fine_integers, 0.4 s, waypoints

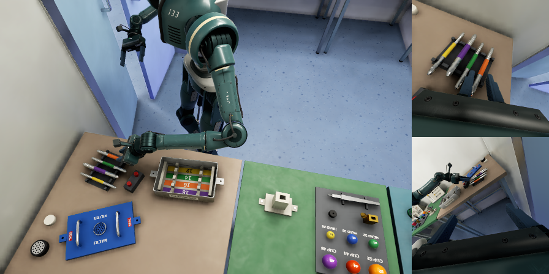R 281 -185 993, 49 79 -36, 69 -61 -39, 110. L 497 245 918, 56 -46 -69, -59 -81 6, 27. Base. Camera 416 882 1840, -24 -50 -83, -88 47 -3
28144,-18508,99334,-20257,-6063,-10787,11000,49725,24492,91828,25194,-7802,10543,2695,0,0,0

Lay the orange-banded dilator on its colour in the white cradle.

28149,-18501,99335,-20255,-6064,-10785,11000,51967,21735,91181,23216,-10845,10796,2695,4,-23,2
